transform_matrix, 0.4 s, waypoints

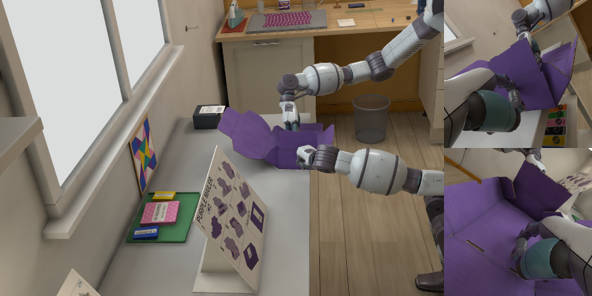R 670 -113 821, 1 15 -99, 4 99 15, 0, tips 44 96 118, 40 136 149, 7 50 81. L 617 189 851, 19 -33 -92, -46 80 -38, 0, tips 45 -96 117, 40 -140 148, 7 -50 80. Base. Camera 579 1923 1941, 17 -86 -48, -98 -13 -11
right matrix: -0.999 0.037 0.006 0.670 0.038 0.988 0.150 -0.113 0.000 0.151 -0.989 0.821; gripper: 0.000; thumb: 0.044 0.096 0.118; index: 0.040 0.136 0.149; middle: 0.007 0.050 0.081
left matrix: -0.866 -0.462 0.192 0.617 -0.500 0.800 -0.332 0.189 0.000 -0.384 -0.923 0.851; gripper: 0.000; thumb: 0.045 -0.096 0.117; index: 0.040 -0.140 0.148; middle: 0.007 -0.050 0.080
base: 0.000 0.000 0.000

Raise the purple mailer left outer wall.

right matrix: -0.999 0.043 0.012 0.670 0.044 0.995 0.091 -0.117 -0.008 0.092 -0.996 0.810; thumb: 0.044 0.095 0.118; index: 0.037 0.120 0.154; middle: 0.007 0.050 0.080
left matrix: -0.844 -0.480 0.238 0.593 -0.536 0.758 -0.373 0.258 -0.001 -0.442 -0.897 0.833; thumb: 0.045 -0.096 0.118; index: 0.041 -0.139 0.148
